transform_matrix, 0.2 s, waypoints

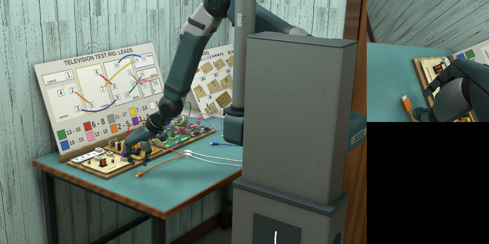R -62 553 50, 18 10 -98, -46 89 0, 12, tips 15 28 124, 15 66 125, 6 43 74. Base. Camera -1208 -519 698, 75 58 -31, 61 -79 0
matrix: -0.868 -0.461 0.183 -0.062 -0.450 0.887 0.098 0.553 -0.207 0.003 -0.978 0.050; gripper: 0.012; thumb: 0.015 0.028 0.124; index: 0.015 0.066 0.125; middle: 0.006 0.043 0.074
base: 0.000 0.000 0.000

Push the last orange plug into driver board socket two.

matrix: -0.967 -0.249 0.045 -0.061 -0.249 0.969 0.010 0.552 -0.046 -0.001 -0.999 0.044; middle: 0.006 0.043 0.075
